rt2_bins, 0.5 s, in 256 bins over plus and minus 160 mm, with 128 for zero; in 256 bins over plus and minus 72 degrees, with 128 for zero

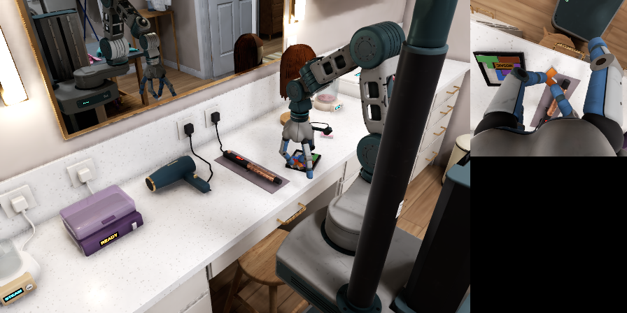R 399 -184 95, 0 1 -100, 40 92 0, 16, tips 0 -17 157, 98 0 155, 0 18 157, -98 0 156. Base. Camera -237 628 774, 64 -54 -54, -66 -75 -4

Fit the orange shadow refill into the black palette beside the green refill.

0 157 48 112 128 128 182 253 128 128 128 128 128 128 128 128 128 128 128 128 128 128 128
